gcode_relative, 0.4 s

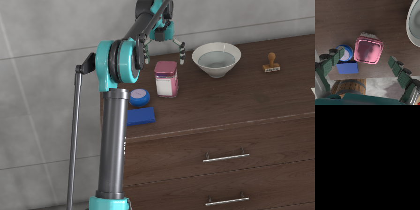R 907 322 134, 0 0 -100, 48 -88 0, 116. Camera -319 -766 1174, 58 55 -60, 63 -77 -10

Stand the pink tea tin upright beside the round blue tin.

G91 G1 X0.9 Y-1.1 Z-3.9
